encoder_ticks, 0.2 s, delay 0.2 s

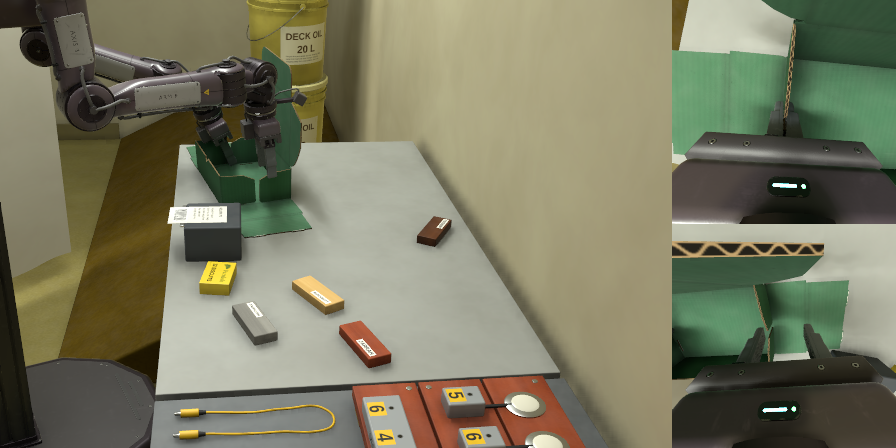R joints 2 -1 -1 92 -15 -87 23, 482 -189 105, 12 2 -99, -12 -99 -4, 55. L joints 6 9 -30 76 -2 -56 27, 509 92 18, 39 -5 -92, -12 -99 0, 3. Torso joints 904. Base. Camera -217 -1753 776, 44 79 -43, 88 -48 3
2071,2041,2033,3097,1882,1053,2309,55,2121,2146,1703,2907,2021,1414,2353,3,904,0,0,2048

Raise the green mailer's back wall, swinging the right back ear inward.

2036,2009,2218,3131,1816,1064,2188,55,2124,2146,1693,2881,2031,1437,2353,4,903,0,0,2048
